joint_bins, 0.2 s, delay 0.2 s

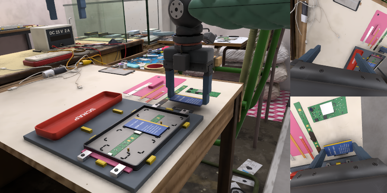R joints 87 26 -90 99 87 -89 79, 766 18 29, 0 0 -100, -12 -99 0, 85. L joints 107 59 -94 99 100 -99 40, 778 399 235, 0 0 -100, 0 -100 0, 110. Torso joints 463. Camera 239 -161 253, 80 46 -37, 48 -88 -6

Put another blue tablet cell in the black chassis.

129 129 127 147 129 128 146 183 128 128 128 127 128 127 128 255 126
